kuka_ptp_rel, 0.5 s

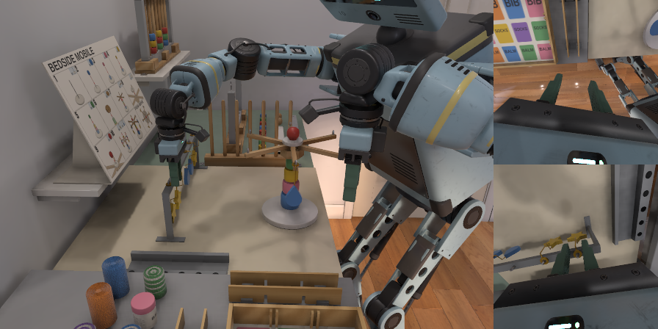R joints 125 12 -114 54 -69 77 63, 648 -129 169, 0 0 -100, 41 91 0, 23. L joints 123 63 -74 119 -76 107 -162, 413 301 316, 0 0 -100, -65 -76 1, 50. Torso joints 407. Base. Camera 806 801 653, -33 -84 -43, -93 36 -1

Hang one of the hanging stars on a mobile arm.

R: PTP_REL {A1 -1.44, A2 -0.12, A3 -0.35, A4 -0.36, A5 -0.61, A6 -1.22, A7 0.23}
R: GRIP(0.0)
